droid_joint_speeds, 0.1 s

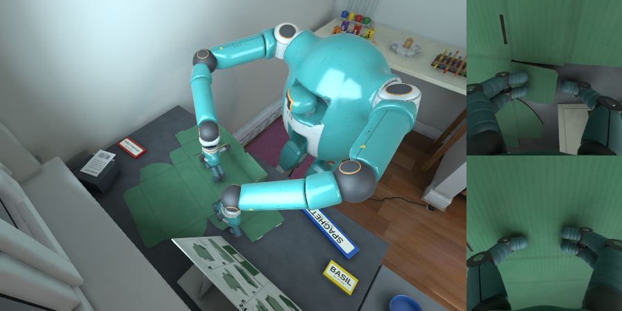R joints 86 43 -85 91 81 -71 -22, 480 -99 2, 2 2 -100, 0 100 2, 46, tips 0 -32 129, 12 31 130, -12 32 131. L joints 95 42 -100 72 108 -56 -47, 552 119 8, 0 -17 -99, 1 99 -17, 45, tips 0 32 129, 12 -31 130, -12 -31 130. Torso joints 467. Base. Camera 752 445 838, -36 -53 -77, -83 56 1

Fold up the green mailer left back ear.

[0.00, 0.00, 0.00, 0.00, 0.00, 0.00, 0.00, 0.53, 0.000, 0.000, 0.000, 0.000, 0.000, 0.000, 0.000, 0.000, 0.000, 0.02, -0.11, 0.02, -0.04, -0.03, -0.01, 0.10, 0.64, 0.000, 0.000, 0.000, 0.000, 0.000, 0.000, 0.000, 0.000, 0.000, 0.000, 0.000, 0.000, 0.00]
